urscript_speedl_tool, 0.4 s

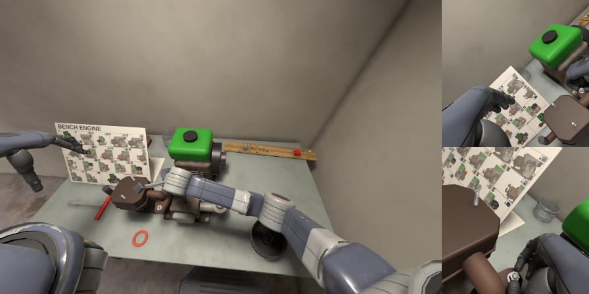R -224 567 292, -24 97 -9, -38 0 92, 5, tips 17 32 106, 18 61 107, 7 44 66, -10 40 59, -22 40 54. L -410 313 220, 0 100 0, -25 0 -97, 96, tips 15 12 123, 21 -106 124, 4 -106 125, -13 -107 122, -28 -104 102. Base. Head 5 47. Camera 675, 0 73 68, 100 0 0

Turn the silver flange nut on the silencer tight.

speedl(in_tool([0.000, -0.001, 0.002, 0.23, -0.02, -0.84]), a=5) # right
rq_move(241) # right
set_thumb([0.000, 0.000, 0.000]) # right
set_index([0.000, 0.000, 0.000]) # right
set_middle([0.000, 0.000, 0.000]) # right
set_ring([0.000, 0.000, 0.000]) # right
set_little([0.000, 0.000, 0.000]) # right
speedl(in_tool([0.000, 0.000, 0.000, 0.00, 0.00, 0.00]), a=5) # left
rq_move(0) # left
set_thumb([0.000, 0.000, 0.000]) # left
set_index([0.000, 0.000, 0.000]) # left
set_middle([0.000, 0.000, 0.000]) # left
set_ring([0.000, 0.000, 0.000]) # left
set_little([0.000, 0.000, 0.000]) # left
set_base([0.000, 0.000, 0.000])
set_head([0.00, 0.00])
